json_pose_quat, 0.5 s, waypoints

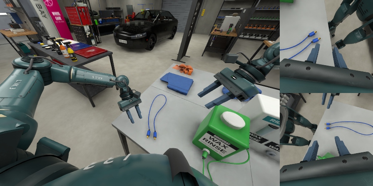R 429 -136 325, -18 55 -81, 95 30 -1, 50. L 369 133 150, -35 -48 -81, -81 59 0, 39. Base. Head 18 42. Camera 109 27 586, 71 23 -67, 31 -95 0
{"right": {"position": [0.429, -0.136, 0.325], "rotation": [0.249, -0.563, -0.768, -0.179], "gripper": 0.050}, "left": {"position": [0.369, 0.133, 0.150], "rotation": [0.278, 0.431, -0.847, 0.141], "gripper": 0.039}, "base": [0.000, 0.000, 0.000], "head": [0.319, 0.731]}

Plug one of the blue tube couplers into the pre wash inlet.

{"left": {"position": [0.384, 0.084, 0.088], "rotation": [0.315, 0.177, -0.931, 0.058]}}
